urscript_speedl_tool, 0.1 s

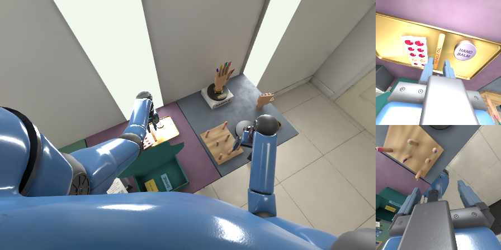R 263 731 278, 0 100 0, 97 0 -23, 94. L -209 886 464, 2 97 -25, 88 10 46, 27. Base. Camera 942, 0 88 48, 100 0 0

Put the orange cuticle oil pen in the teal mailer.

speedl(in_tool([0.000, 0.000, 0.000, 0.00, 0.00, 0.00]), a=5) # right
rq_move(0) # right
speedl(in_tool([0.015, -0.006, 0.081, 0.00, 0.00, 0.00]), a=5) # left
rq_move(181) # left
set_base([0.000, 0.000, 0.00])
